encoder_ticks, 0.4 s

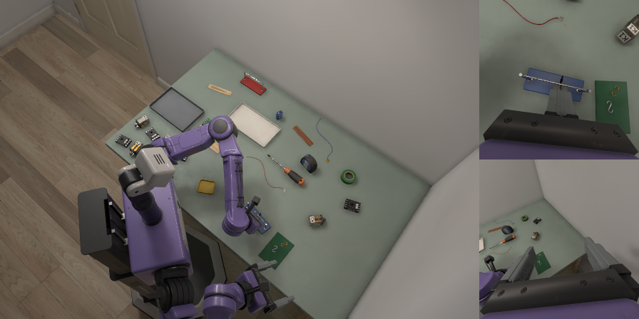R joints 142 89 102 131 64 112 -2, 376 -310 356, 82 11 -56, 17 -98 5, 94. L joints 108 8 82 112 39 122 88, 404 -22 45, 46 24 -86, 46 -89 0, 2. Torso joints 584. Base. Camera 219 -447 1415, 12 45 -89, 97 -25 1
3665,3057,3204,3534,2771,3320,2030,94,3277,2135,2977,3326,2493,3431,3050,2,584,0,0,2048

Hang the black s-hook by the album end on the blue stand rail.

3665,3058,3204,3534,2771,3320,2030,94,3284,2130,2983,3325,2499,3439,3048,4,584,0,0,2048
